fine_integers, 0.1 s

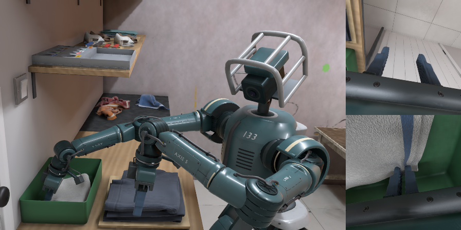R 714 -274 829, 31 -13 -94, 38 93 0, 8. L 512 114 1010, 17 0 -98, 34 94 6, 55. Base. Camera 779 832 1516, -42 -85 -31, -90 42 6
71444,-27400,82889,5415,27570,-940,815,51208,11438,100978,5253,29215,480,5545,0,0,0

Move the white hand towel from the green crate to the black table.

70735,-27149,85698,5402,27581,-928,629,51297,11379,100940,5256,29225,485,5545,-3,-19,-3
